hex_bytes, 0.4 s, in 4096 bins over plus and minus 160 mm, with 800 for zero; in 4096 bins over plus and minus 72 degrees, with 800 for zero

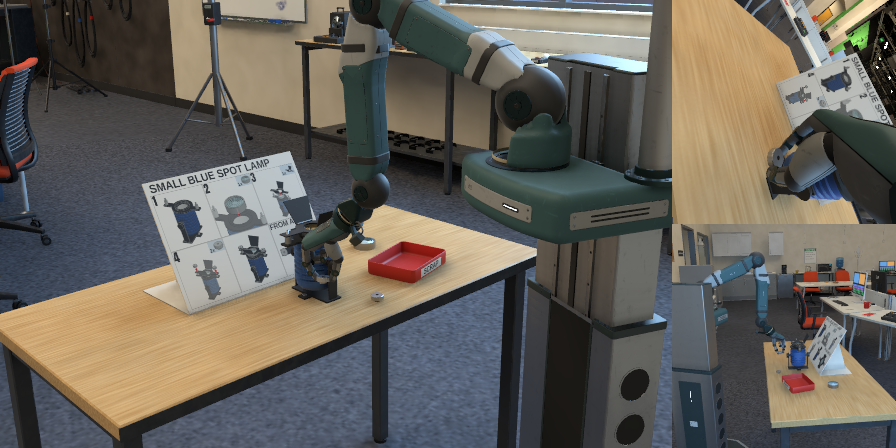R -39 654 1641, 7 97 22, -95 0 31, 12, tips 16 28 124, 16 64 125, 6 45 65. Base. Camera 745, -1 31 95, 100 2 0

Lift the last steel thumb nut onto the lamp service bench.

8FE705AA581283082AFFF800800800800800800800800800800800800
